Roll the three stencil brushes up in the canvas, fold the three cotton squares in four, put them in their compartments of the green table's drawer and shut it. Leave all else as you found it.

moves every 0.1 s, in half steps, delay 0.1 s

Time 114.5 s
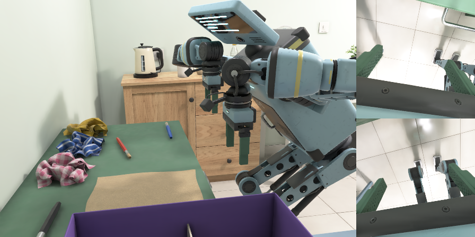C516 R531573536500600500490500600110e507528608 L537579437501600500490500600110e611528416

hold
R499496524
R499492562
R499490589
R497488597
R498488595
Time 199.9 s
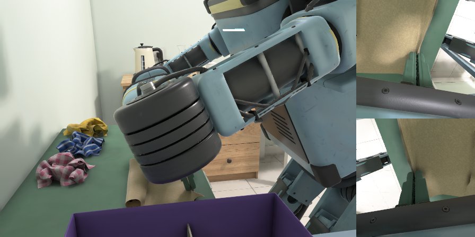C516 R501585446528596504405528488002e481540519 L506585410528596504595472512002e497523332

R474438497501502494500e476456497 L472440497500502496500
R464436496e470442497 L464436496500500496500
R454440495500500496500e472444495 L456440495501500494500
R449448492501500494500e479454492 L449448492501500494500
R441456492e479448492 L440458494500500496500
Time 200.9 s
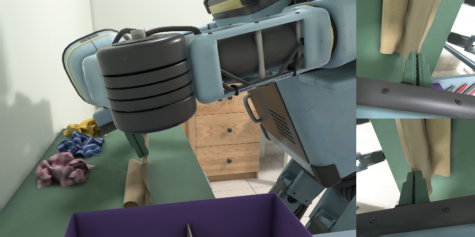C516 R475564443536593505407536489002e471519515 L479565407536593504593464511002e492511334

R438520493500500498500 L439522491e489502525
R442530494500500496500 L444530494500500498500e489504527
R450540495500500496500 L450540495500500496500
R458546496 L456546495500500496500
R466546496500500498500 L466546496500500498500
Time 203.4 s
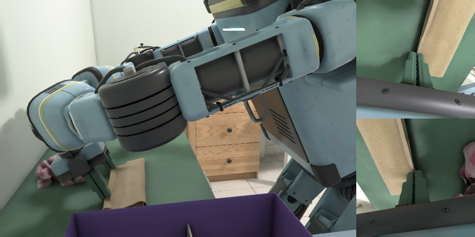C516 R454588441542591505410542489002e472527501 L458588405542591505590458511002e489522348

hold
hold
hold
hold
hold
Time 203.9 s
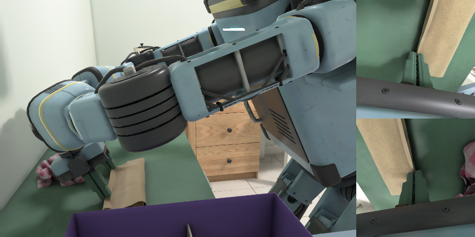C516 R454588441542591505410542489002e472527501 L458588405542591505590458511002e489522348

hold
hold
R504498500500500500510 L504498500500500500510
R508496501500500500516 L508496501500500500516
R508496501 L508496501
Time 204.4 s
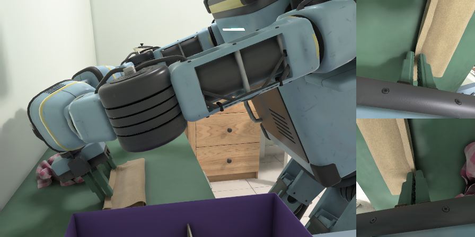C516 R455588441542591505410542489010e472527501 L459588405542591505590458511015e489522348

R506496501 L506494501
R496490500 L496490500
R484482498500500502500e492482497 L484482498500500502500
R482470498499500514500 L482472498499500514500e495472487
R490466499495500526494 L490466499497500526494
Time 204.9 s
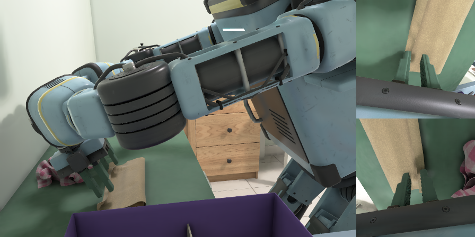C516 R453584440538592505408538489018e471524503 L457584405538592505592462511018e488519346

R510478497493502529500 L509476509501498530500
R533498493489502527494 L530496519505498529494
R543504491487502525500 L538504524507500529496
R545504491487502525497 L540502524507500529497
R545504493487504527500 L540502524507498527497
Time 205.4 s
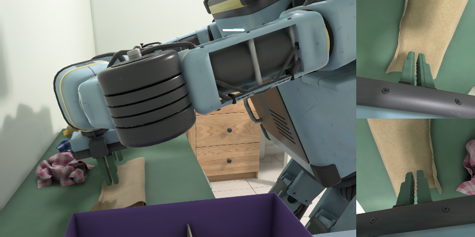C516 R460581439515599496402515488000e472524513 L463581409513599508598486511003e491517338

R541502492487502525500 L538502522507498525500
R527500495491500513500 L523500515504500517500
L508500505
hold
R498502500500500500500
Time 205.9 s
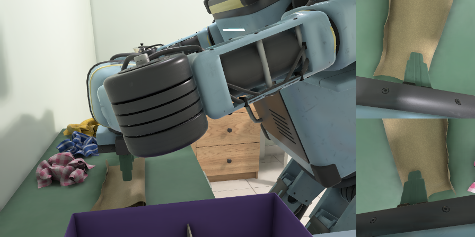C516 R467581437501599488401500489000e475526520 L469581413498599512599500511000e494518333

hold
hold
R502514500 L502514500
R504528500 L504528500
R502528500 L502530500e502508502
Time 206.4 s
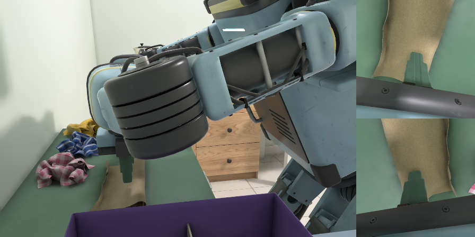C516 R467583437501599488401500489000e475527520 L470583413499599512599500511000e494518333

R500520500 L500520500
R500512500 L500510500
hold
hold
hold
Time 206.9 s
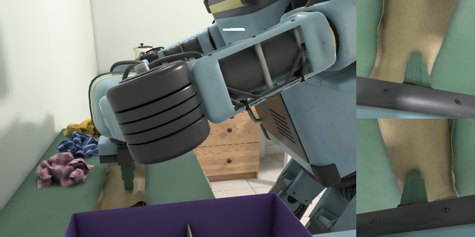C516 R467587437501599488401500489000e476529520 L470587413499599512599500511000e495520333

hold
R500502500 L498504500
R502506500 L500506500
R508506501 L508504501
R516506502 L516504502
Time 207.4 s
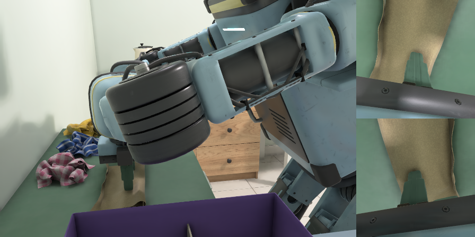C516 R467587437501599488401500489000e476529520 L470587413498599512599500511000e495520333

R518506502 L520506502
R520506502 L520506502
R520506502 L520506502
R520506502 L518506502
R520506504 L518506502
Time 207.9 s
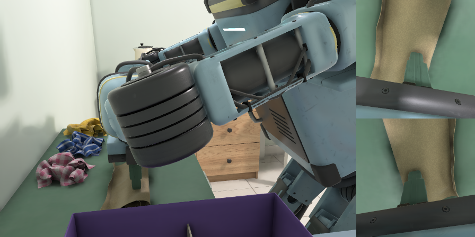C516 R472587438501599488401500489000e477530521 L475587413498599512599500511000e495520333

R520506504 L520506502
R520508502 L520506502
R520508504 L518506502
R514510503 L512506501
hold
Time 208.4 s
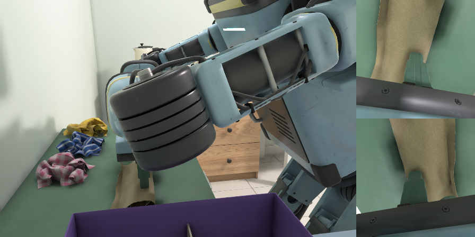C516 R477586438501599487401499489000e477530522 L480587414498599512599500511000e496521332

L502508500
hold
hold
hold
R510510503 L508506501
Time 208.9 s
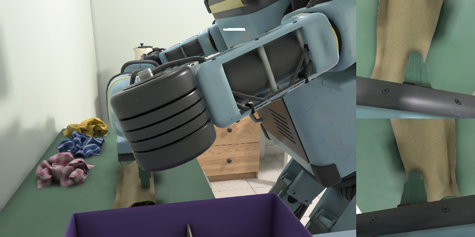C516 R477586438501599487401499489000e477530522 L480587414498599512599500511000e496521332

R516508504 L516506502
R520508504e500500500 L520504502
R518506502 L518502502
R512494501 L512494501
R504484500 L504482500
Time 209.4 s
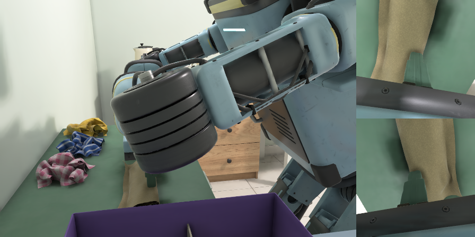C516 R481586439501599488401500489000e477530522 L484587414499599512599500511000e496522332

R488482499 L488480499
R474488497 L472488497
R466500496 L464500494
R466510496 L466510496e496494504
R480520498 L480520498
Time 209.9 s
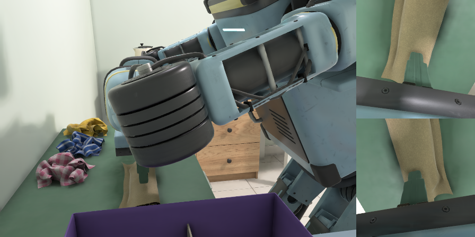C516 R475584438501599488401500489000e476528522 L478584413499599512599500511000e496520332

R496524500 L496524500
R510516501 L510518501
R518506502 L518506502
R522506502 L522504502
R522504502 L522506502
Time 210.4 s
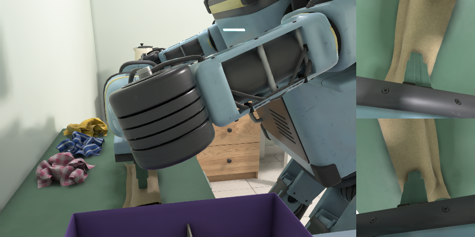C516 R476587438501599488401500489000e477530521 L479587414498599512599500511000e496521332

R522504502 L524504503
R524504503 L524504503
R524504505 L524506503
R524506505 L524504503
R524506505 L526504503
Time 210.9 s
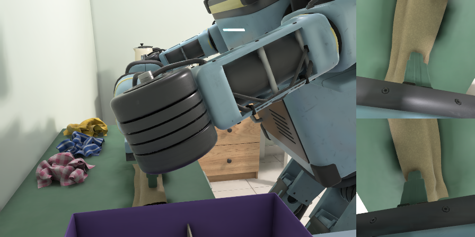C516 R482586439501599487401500489000e477531522 L485587414498599512599500511000e496522332

R526506505 L524506503
R524506505 L524504503
R522504504 L522502502
R514492501 L516490502
R508482501 L508478501
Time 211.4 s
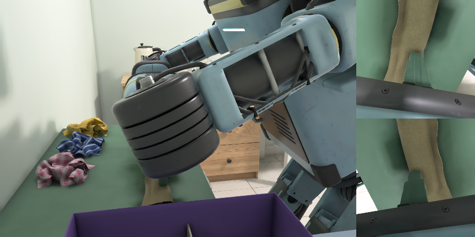C516 R488586440501599487401500489000e478532523 L490587415499599512599500511000e497523332

R502482500e492484497 L502482500
Re494488497
hold
L500498500
R498500500 L498498500
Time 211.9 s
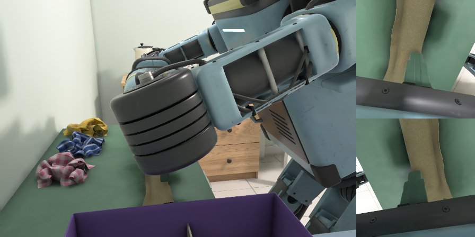C516 R488583440501599488401500489000e477530522 L491584415499599512599500511000e496522331

R484498498 L484498498e498490500
R470498497 L470498497e496484500
R464504496 L466504496e498492500
R468512497 L468512497
R480518498 L480520498
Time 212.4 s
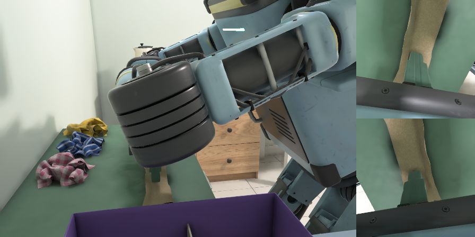C516 R481584439501599488401500489000e477529522 L484584414499599512599500511000e496520332

R496524500 L496524500
R510516501 L510516501
R518504502 L518504502
R522506502 L522504502
R524504503 L522504502
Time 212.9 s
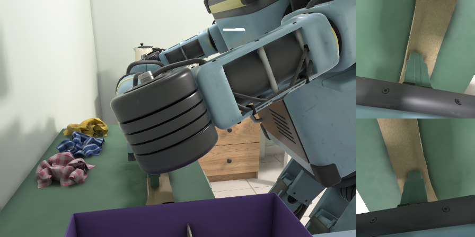C516 R484587439501599487401500489000e478531522 L486587415498599512599500511000e496522332

R524504503 L524504503
R524504503 L524504501
R524504505 L524504501
R524504505 L522504502
R524506503 L524504503
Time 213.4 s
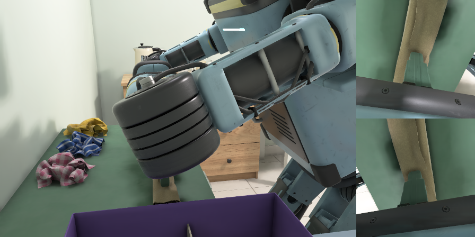C516 R489586440501599487401500489000e478532522 L492587415498599512599500511000e497523332

R524506505 L524504503
R524506505502500500500 L524504503
R522504504 L522502502
R516494502 L514492501
R504482500 L506480501
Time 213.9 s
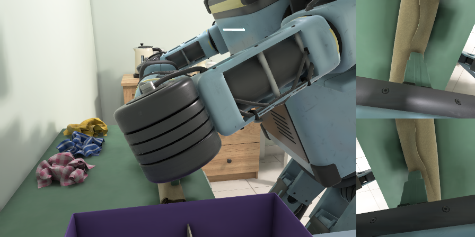C516 R495586441501599488401500489000e479534522 L498586416499599512599500511000e497524332

R486480498 L488480499
R474488497 L472488497
R466502496 L464502494e498486496
R464510496 L466510494
R478520498 L480520498
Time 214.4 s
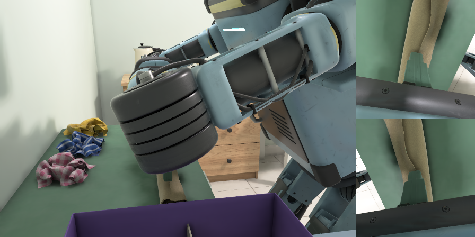C516 R489584440501599488401500489000e478531522 L492584415499599512599500511000e496522332

R496524500 L494524499
R508516501 L506516501
R512504501 L512504501
R516506502 L516504502
R518506502 L518504502
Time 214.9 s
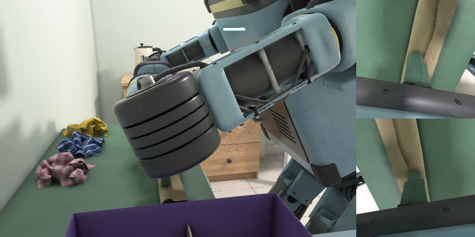C516 R489587440501599488401500489000e478533522 L492587415499599512599500511000e497523332

R518504502 L518502502
R518504502 L518504502
R516504502 L518504502
R518504502 L518504502
R518504502 L518504502
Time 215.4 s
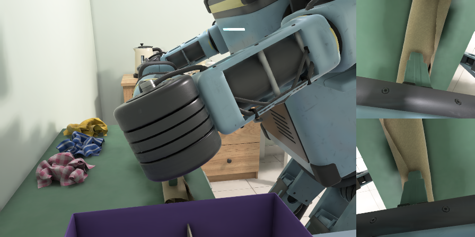C516 R493587440501599488401500489000e479534522 L496587416499599512599500511000e497524332

R518504502 L518504502
R518504504 L518504502
R518502504 L516500502
R512490501 L512488501
R506478501 L508476501
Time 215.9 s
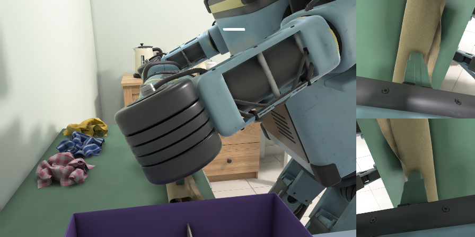C516 R498586441501599488401500489000e479535522 L500587416499599512599500511000e497525332

R502478500 L502478500
hold
hold
hold
hold
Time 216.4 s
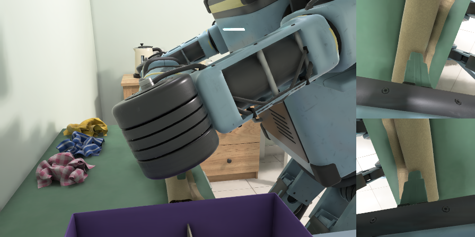C516 R498583441501599488401500489000e479534521 L501583416499599512599500511000e497524332

R504502500e496496500 L506502501
R528506503 L528506503
R548512505 L548512505e499514510
R538520504 L538518506
R516526502 L516526502
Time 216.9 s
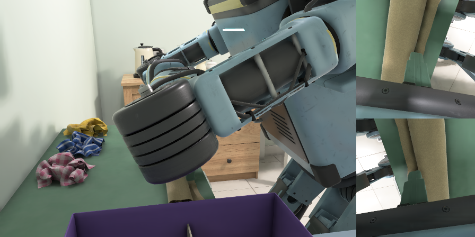C516 R505585442501599488401500489000e479535521 L507585417499599512599500511000e497525333

R502526500 L504526500
R500522500 L500522500
R494512501 L494512499
R488504501 L488504499
R486500498 L486500498
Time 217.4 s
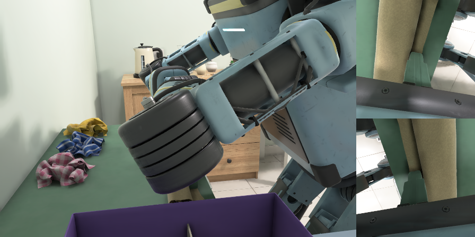C516 R505590442501599488401500489000e481538521 L508590417499599512599500511000e498529334

R484500496 L484500498
R476500497 L476500497
R470500497 L470500497
R466500496 L466500496
R466500496 L464500494
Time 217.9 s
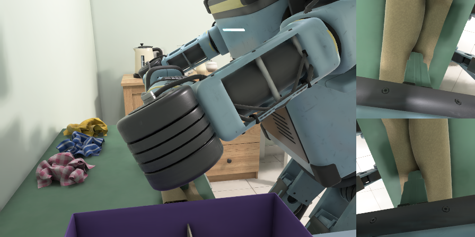C516 R499590441501599488401500489000e480537522 L502590416499599512599500511000e498527333

R466498496 L464500494
R466498496 L466500496
R466500496 L466500496
R466500496 L466500496
R466500496 L466500496
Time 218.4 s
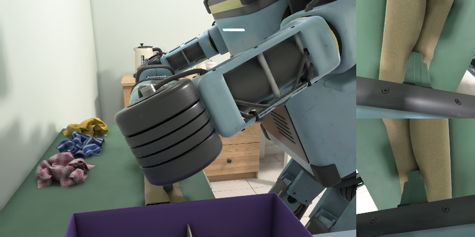C516 R489590440501599488401500489000e479534522 L492590415499599512599500511000e497525332

R466500496 L466500496e494486501
R466500496 L466498496
R468498497 L468496497
R482486496e492484499 L484486498
R496472498 L496474500
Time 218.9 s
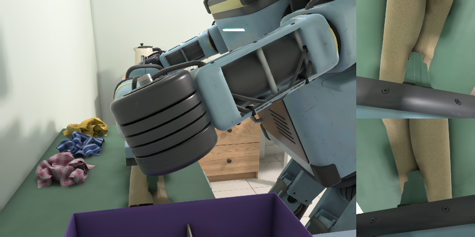C516 R481589439501599488401500489000e478533522 L483590414499599512599500511000e496523332

R492466499 L492466499
R480468498 L482468498
R484480498 L484480498
hold
hold
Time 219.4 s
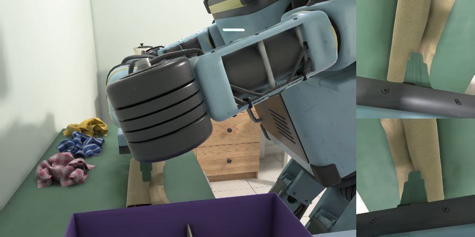C516 R478582439501599488401500489000e476528521 L481583414499599512599500511000e495519332

R500500500 L500500500
R496500500 L496500500
R478500498 L478500498
R460500496 L460502496
R458508496 L458508496
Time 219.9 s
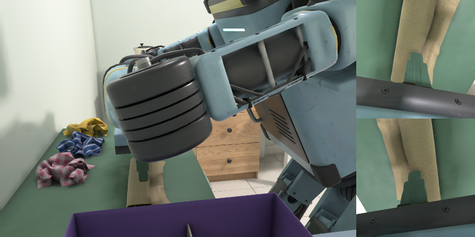C516 R475582438501599488401500489000e476528521 L478583413499599512599500511000e495518332

R466516496 L466516496
R482524498 L482522498
R496524500 L496524498
R510516503 L510516501
R518504502 L518504502
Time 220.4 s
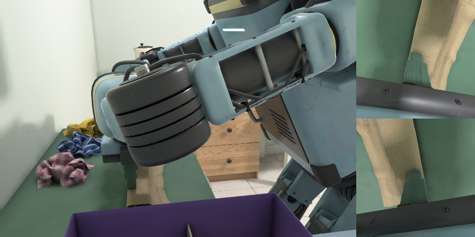C516 R469587438501599488401500489000e476529520 L472587413499599512599500511000e495520333

R524504503 L524504503
R524504505 L524504503
R524504505 L526504503
R524504503 L526504501e502498496
R524504505 L524504501
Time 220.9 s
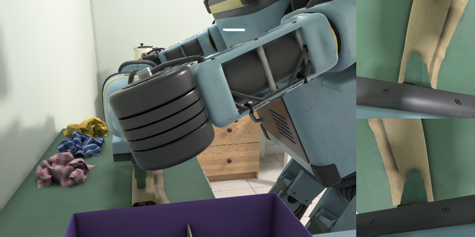C516 R475587438501599488401499489000e477530521 L478587414498599512599500511000e496521332

R524504505 L524504503
R526504505 L526504503
R528506505 L526504503
R526506503 L526504503
R522504502e500500502 L522502502
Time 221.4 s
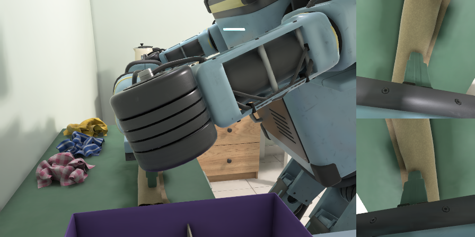C516 R482586439501599488401499489000e478531522 L484587414498599512599500511000e496521332

R516494502e496494502 L516490502
R506484501 L506480501
R488480499 L486480499
R472486497 L472488497
R464500496 L464500496
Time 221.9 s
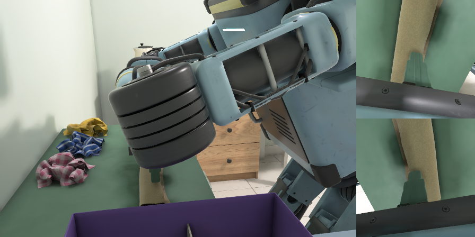C516 R482583439501599488401500489000e477529522 L485584414499599512599500511000e496520331

R464512496 L466510496
R478520498 L478520498
R496524500 L494524499
R510516501 L510516501
R518506502 L520506502
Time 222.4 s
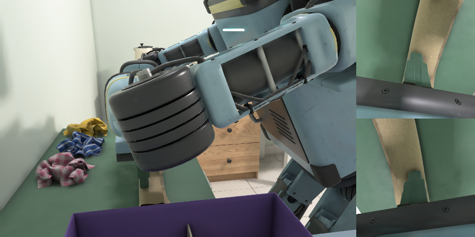C516 R477587438501599488401500489000e477530521 L479587414499599512599500511000e496521332

R524504503 L524502503e500498498
R526504505 L524502503
R524504505 L524504501
R524504503 L524504501
R526504503 L524504501
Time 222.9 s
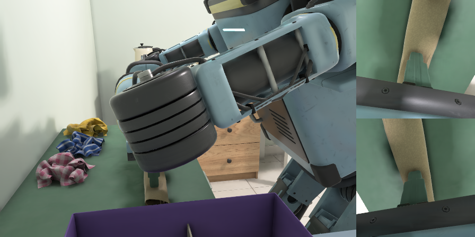C516 R482587439501599488401499489000e477531522 L485587414498599512599500511000e496521332

R526504503 L524504503
R526506503 L524504503
R526506505 L524504503
R526506505 L526504503
R524504503 L524502503
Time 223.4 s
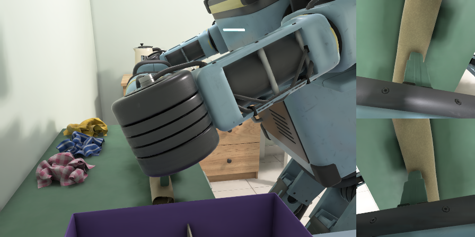C516 R489586440501599488401500488000e478532522 L492587415498599512599500511000e497523332

R516490502 L516488502
R508476501 L508472501
R502478500e492482499 L502476500
hold
R500498500
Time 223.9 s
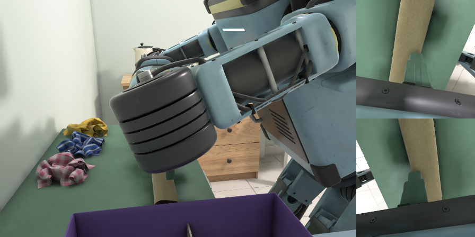C516 R492582440501599488401500489000e477531522 L495583415499599512599500511000e496522332

hold
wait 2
R483466508500500500540 L484462500500500500540
R464434518500500500540 L466430500500500500540e486452500
R442436532500500500540 L445434508498500500540e481450512
R429458543504500498540 L428458516496500500540e477464526
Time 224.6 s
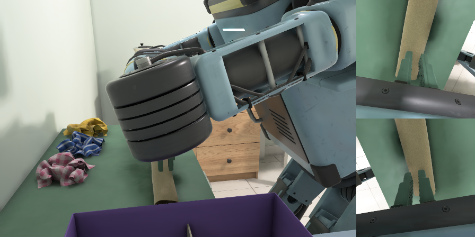C516 R486573443501599488401499489026e476524526 L489574415498599512599500511027e494514333

R420468548504500498537 L419468519496500500536
R418470548504500500531 L419468519496500500529
R418468548504500500500 L420468517496500500500
R418468548504500500510 L420468517496500500509
R418470548506500501500 L420470517496500500500
